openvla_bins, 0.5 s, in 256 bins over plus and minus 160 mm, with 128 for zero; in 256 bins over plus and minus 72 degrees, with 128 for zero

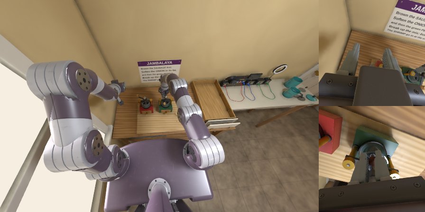R 45 -92 998, 0 53 85, 83 -48 30, 17. L -268 -146 721, -12 -40 91, 99 -12 8, 50. Base. Camera 1842, 0 -52 -85

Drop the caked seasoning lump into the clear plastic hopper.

130 131 128 128 128 128 39 128 128 128 128 128 128 137 128 128 128
